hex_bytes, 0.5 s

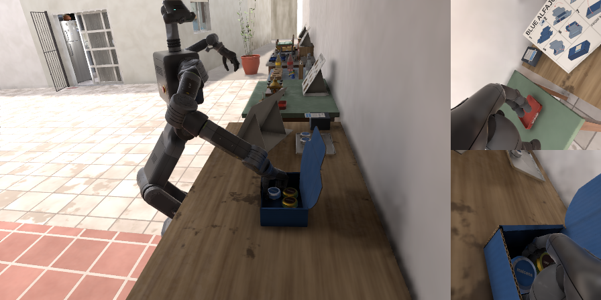R 138 643 961, 0 100 0, 80 0 61, 60, tips 15 10 125, 24 86 125, 7 85 125, -10 42 58, -21 41 52. L 14 322 1949, 14 96 22, -85 1 53, 44, tips 15 -17 124, 23 -76 125, 6 -76 125, -10 -40 67, -21 -39 59. Base. Camera 664, -3 42 91, 100 8 0

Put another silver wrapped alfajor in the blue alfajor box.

8168045068008008005848007EE8007FC80680080181A8008027FC83B7FA7F483C8008008008008008008A7800800800800800800800800800800800800800800800800800800
